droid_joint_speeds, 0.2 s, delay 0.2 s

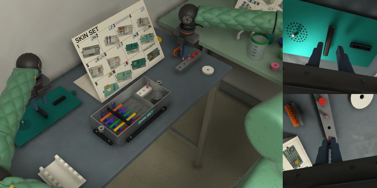R joints 91 58 -94 96 90 -86 117, 814 -404 92, 0 0 -100, -98 -19 0, 6. L joints 84 38 -85 77 -96 89 -130, 939 257 65, 0 0 -100, 18 -98 0, 32. Torso joints 644. Camera -65 519 1099, 56 -43 -71, -60 -80 1

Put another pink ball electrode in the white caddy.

[0.11, -0.26, -0.04, 0.16, 0.07, -0.03, 0.41, 0.97, 0.02, 0.00, 0.01, 0.01, 0.01, 0.03, 0.01, 0.71, -0.022]
